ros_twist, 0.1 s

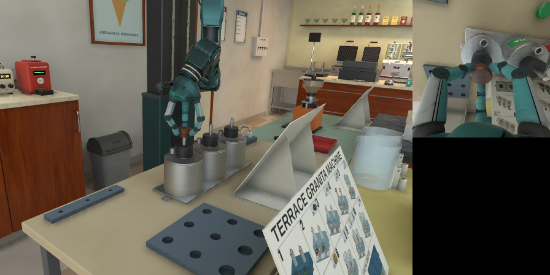R 197 -281 1003, 0 0 -100, 37 93 0, 36, tips 0 -26 152, 23 13 152, -23 13 152. Base. Camera 748 -948 1246, -55 78 -29, 81 59 5

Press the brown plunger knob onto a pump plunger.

twist: {linear: {x: 0.002, y: 0.000, z: -0.037}, angular: {x: 0.00, y: 0.00, z: 0.00}}
gripper: {position: 0.021}
thumb: {thumb_x: 0.000, thumb_y: 0.016, thumb_z: -0.005}
index: {index_x: -0.004, index_y: -0.013, index_z: -0.014}
middle: {middle_x: 0.022, middle_y: -0.011, middle_z: -0.012}
cmd_vel: {linear: {x: 0.000, y: 0.000}, angular: {z: 0.00}}
